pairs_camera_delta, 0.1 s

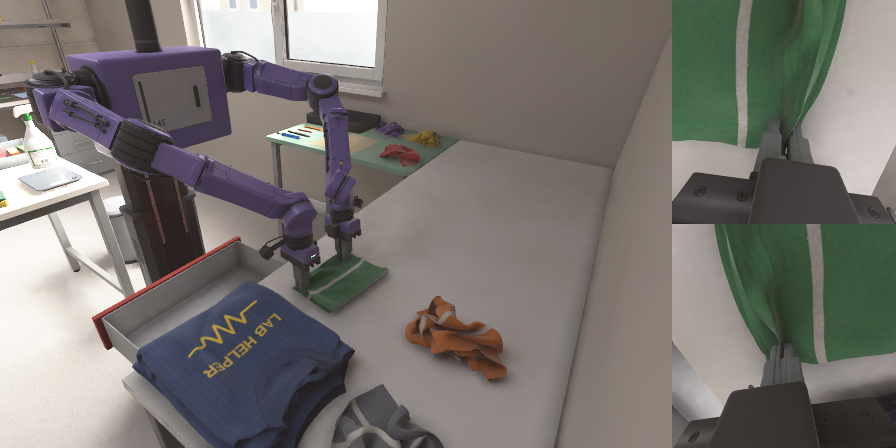R -86 153 962, 2 87 49, 72 33 -61, 3. L 23 91 1073, 6 89 45, -72 -27 64, 12. Base. Camera 1416, 0 -86 -50

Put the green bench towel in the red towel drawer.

R: position x=+0 y=+0 z=+0 grip=-2 | L: position x=+0 y=-2 z=-1 grip=+3 | base forward=+0 left=+0 turn_left=+0.0
